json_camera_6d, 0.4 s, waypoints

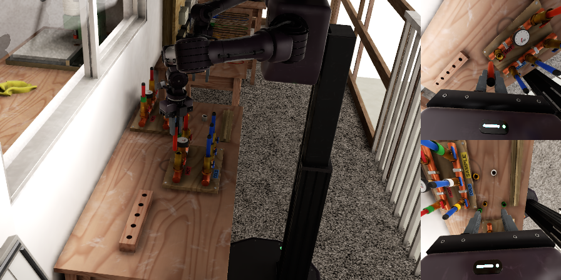R -43 -266 2079, -6 86 51, 99 10 -5, 46. L -124 -34 1713, -6 86 51, 80 -26 54, 15. Base. Camera 1097, 6 -86 -51
{"right": {"position": [-0.043, -0.266, 2.079], "rotation": [0.098, -0.507, 0.856, 0.993, 0.104, -0.053], "gripper": 0.046}, "left": {"position": [-0.124, -0.034, 1.713], "rotation": [-0.600, -0.440, 0.668, 0.797, -0.262, 0.544], "gripper": 0.015}, "base": [0.000, 0.000, 0.000]}

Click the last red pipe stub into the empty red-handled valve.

{"right": {"position": [-0.043, -0.267, 2.080], "rotation": [0.099, -0.507, 0.856, 0.993, 0.105, -0.052], "gripper": 0.046}, "left": {"position": [-0.111, -0.048, 1.740], "rotation": [-0.600, -0.441, 0.667, 0.798, -0.263, 0.543], "gripper": 0.000}, "base": [0.000, 0.000, 0.000]}
